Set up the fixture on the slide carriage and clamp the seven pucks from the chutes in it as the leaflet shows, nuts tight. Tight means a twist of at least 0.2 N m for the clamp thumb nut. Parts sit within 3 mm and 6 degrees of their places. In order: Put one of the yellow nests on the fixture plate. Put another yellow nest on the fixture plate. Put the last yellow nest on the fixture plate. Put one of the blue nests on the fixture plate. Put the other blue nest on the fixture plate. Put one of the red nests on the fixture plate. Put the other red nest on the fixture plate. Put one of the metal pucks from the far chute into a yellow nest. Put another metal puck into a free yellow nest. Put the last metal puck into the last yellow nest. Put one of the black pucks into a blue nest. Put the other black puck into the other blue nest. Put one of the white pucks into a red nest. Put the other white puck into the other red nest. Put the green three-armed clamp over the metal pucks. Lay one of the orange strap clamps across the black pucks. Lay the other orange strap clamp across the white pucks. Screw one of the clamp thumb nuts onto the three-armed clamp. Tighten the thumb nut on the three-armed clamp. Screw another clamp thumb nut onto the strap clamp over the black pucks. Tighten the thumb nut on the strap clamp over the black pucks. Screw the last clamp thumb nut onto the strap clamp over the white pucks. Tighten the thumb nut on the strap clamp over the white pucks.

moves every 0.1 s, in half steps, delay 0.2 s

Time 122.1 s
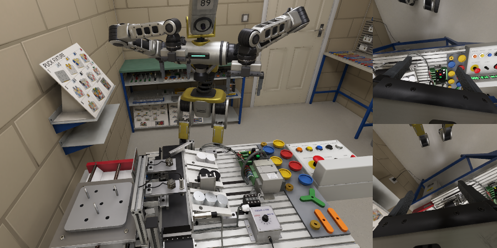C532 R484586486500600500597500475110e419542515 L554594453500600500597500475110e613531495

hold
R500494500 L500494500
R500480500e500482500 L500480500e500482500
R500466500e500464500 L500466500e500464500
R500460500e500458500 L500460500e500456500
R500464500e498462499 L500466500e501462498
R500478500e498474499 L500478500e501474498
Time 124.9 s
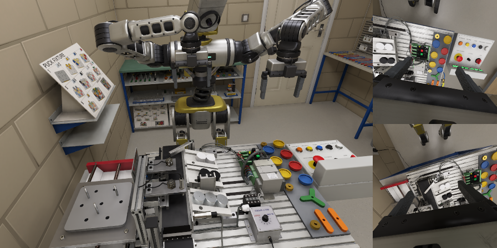C532 R502576436500600500600500503110e431532445 L579584423500600500600500503110e623521479

L502500501 B501500546
R502500501 B501500553
B501500560
B501500566
B501500571
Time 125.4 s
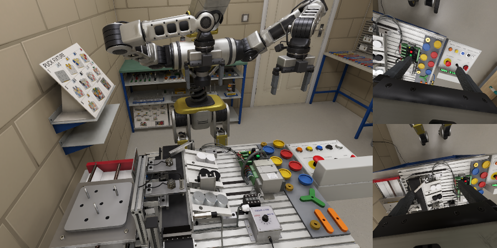C532 R515576435500600500598500518110e443532433 L593584434500600500598500518110e628521496

B500500575
B500500578
L501500503 B500500580
B500500580
B500500579
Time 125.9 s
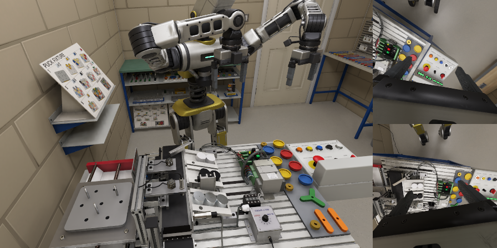C532 R538576438500600500590500544110e470532417 L613584458500600500590500544110e631521528

B500500577
B500500573
B501500569
B501500563
B500500557
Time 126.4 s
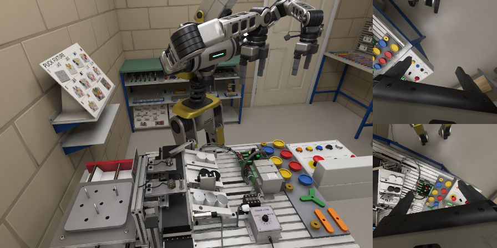C532 R559576447500600500575500566110e502532408 L627584487500600500575500567110e623521562

L499500497 B500500550
B500500542
B500500533
B500500523
R498500499 B500500513
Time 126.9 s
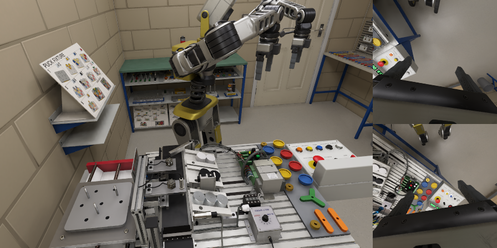C532 R575576460500600500557500582110e526532408 L631584514500600500557500582110e612521583

L499500497
hold
hold
hold
R500500500
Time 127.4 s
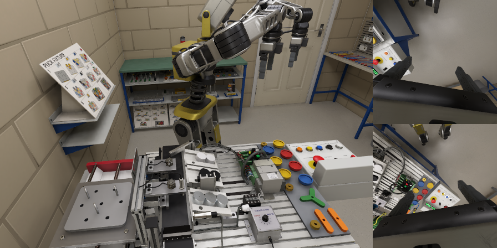C532 R578576462500600500553500585110e531532408 L631584519500600500553500585110e609521587

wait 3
R504500497500506500500
R512500488503518499500
R524500478504530495500e498516490
R532504466504546495500e498526486
R538508454506560496500e497530483
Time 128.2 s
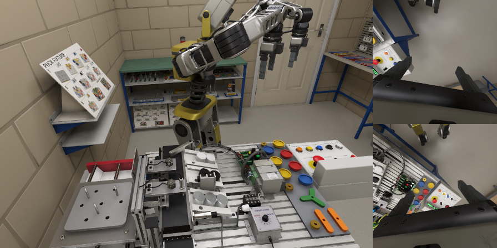C532 R578576462500600500556500583110e530532408 L631584519500600500553500585110e609521587

R544510441509572495500e493534481
R546514427508584497500e492538480
R544522414507592499500e490542480
R538530403509598500500e486544478
R531538395508604502500e484546479
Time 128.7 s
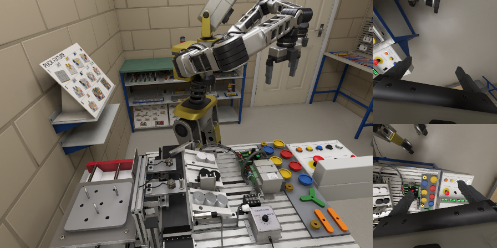C532 R590579447506600505594493533110e529541404 L631585519500600500553500585110e609521587

R520544390506606505500e486548482
R507550388503604508500e479542483
R497552392503598508500e478536485
R489552399501592507500e477536487
R482550409498582508500e483536489
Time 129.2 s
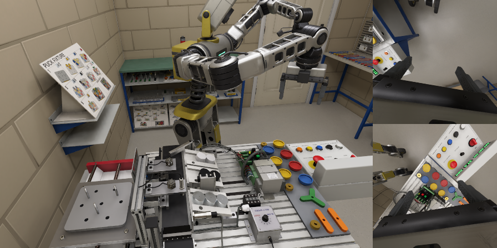C532 R597590418507600505580497440110e525553398 L631585519500600500553500585110e609521587

R477544422497570510500e484530492
R479536439498556508500e489522495
R482528456497542505500
R486518473498526504500
R494506488
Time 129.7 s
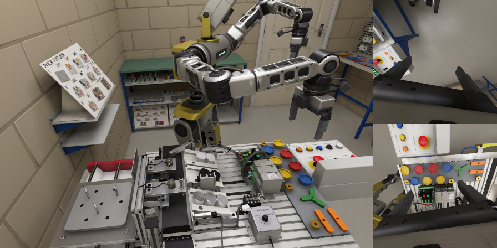C532 R593601396502600501524501403110e520562396 L631584519500600500553500585110e609521587

hold
hold
hold
hold
R500506509500500500460
R503514521500500500460
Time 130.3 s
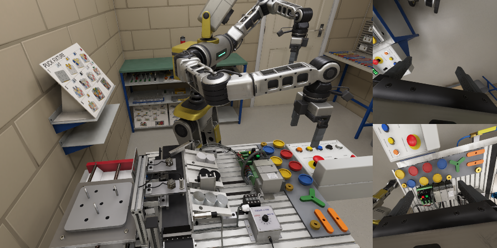C532 R590605391500600501508500400110e519563395 L631584519500600500553500585110e609522587

R503526539499500502460
R505536558498500499484
R507548572
R507554581500500500500
R509556587
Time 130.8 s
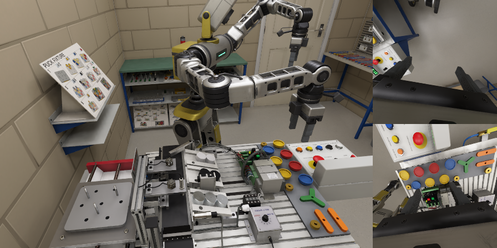C532 R591611402500600499508499400068e520565395 L631584519500600500553500585110e609522587

R509556587
R507556586
R507556581
R507558568
R505556549
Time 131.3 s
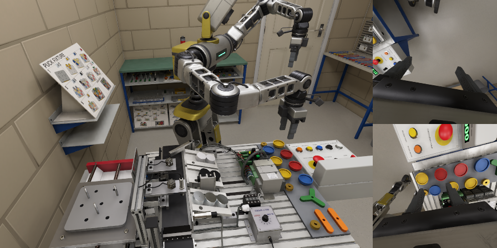C532 R593625423500600499508499400054e526573398 L631584519500600500553500585110e609522587

R501546525
R500530509500500500500
R500514500
hold
hold
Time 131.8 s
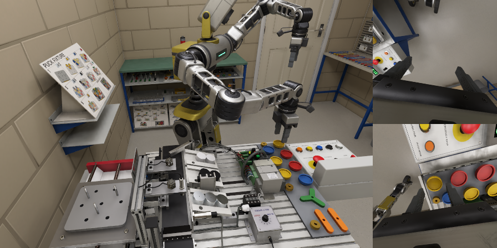C532 R594638434500600499508499400054e530579401 L631584519500600500553500585110e609522587

R500500500
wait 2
R500508500
R499518502
R499528502
R502530501
R502526501
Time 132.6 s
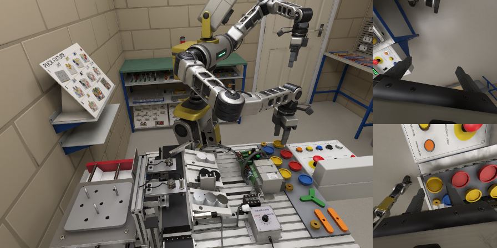C532 R594641434500600499508499400054e530580402 L631584519500600500553500585110e609522587

R500520500
R500512500
hold
hold
R499500502500500500482
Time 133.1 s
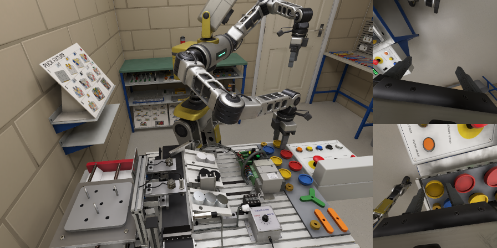C532 R594647434500600499508499400054e530583402 L631584519500600500553500585110e609522587

hold
hold
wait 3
R500488500
R500472500
R500448500
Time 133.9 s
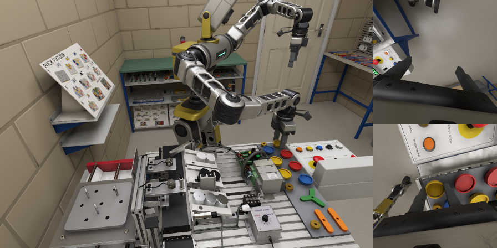C532 R594647434500600499508499400045e530583402 L631584519500600500553500585110e609522587

R501426498
R497408496
R491400491
R476404477502496501500
R459418460502490501500
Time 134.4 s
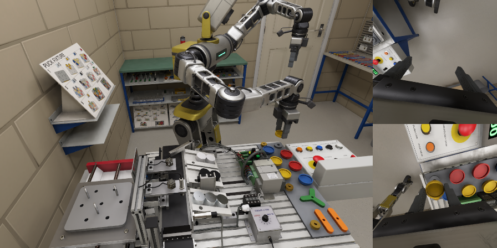C532 R594631434500600499508499400045e530576401 L631584519500600500553500585110e609522587

R443444444499488502500
R430466433499486502500
R424480428502484501500
R423486425500484500500
R424490428499486502500
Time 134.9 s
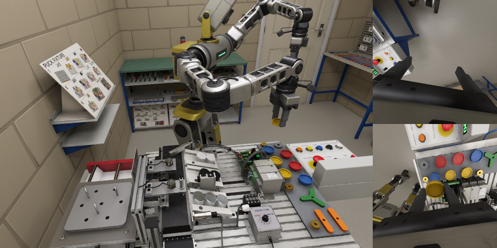C532 R582612422500600499517499401045e516568394 L631584519500600500553500585110e609522587

R424490428499486502500e407488495
R422488427500484500500
R420488430500484500500
R418488436499484502500
R414486439499484502500
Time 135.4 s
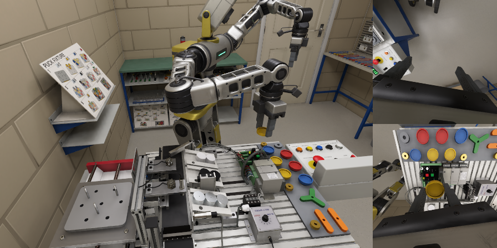C532 R560608402500600500531500405045e490565392 L631584519500600500553500585110e609521587

R410486443500484500500
R407484448500486500500
R405484454499486502500
R405484458499484502500
R402482464500484500500
